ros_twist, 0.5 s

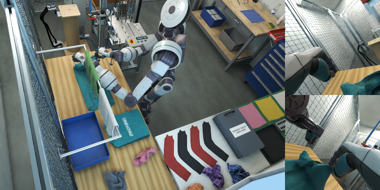R 629 56 169, 51 -15 -84, 81 -24 54, 0, tips 23 52 152, 31 71 155, 6 66 153. L 797 177 171, 54 -20 -82, -77 28 -58, 0, tips 20 -53 152, 32 -60 154, 7 -58 154. Base. Camera 196 1384 1669, -4 -57 -82, -96 -20 19

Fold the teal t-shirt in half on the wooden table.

right_twist: {linear: {x: 0.000, y: 0.000, z: 0.000}, angular: {x: 0.00, y: 0.00, z: 0.00}}
right_gripper: {position: 0.000}
right_thumb: {thumb_x: 0.000, thumb_y: 0.000, thumb_z: 0.000}
right_index: {index_x: 0.000, index_y: 0.000, index_z: 0.000}
right_middle: {middle_x: 0.000, middle_y: 0.000, middle_z: 0.000}
left_twist: {linear: {x: 0.000, y: 0.000, z: 0.000}, angular: {x: 0.00, y: 0.00, z: 0.00}}
left_gripper: {position: 0.000}
left_thumb: {thumb_x: -0.007, thumb_y: 0.040, thumb_z: 0.023}
left_index: {index_x: 0.002, index_y: -0.030, index_z: 0.015}
left_middle: {middle_x: -0.001, middle_y: -0.021, middle_z: 0.010}
cmd_vel: {linear: {x: 0.000, y: 0.000}, angular: {z: 0.000}}
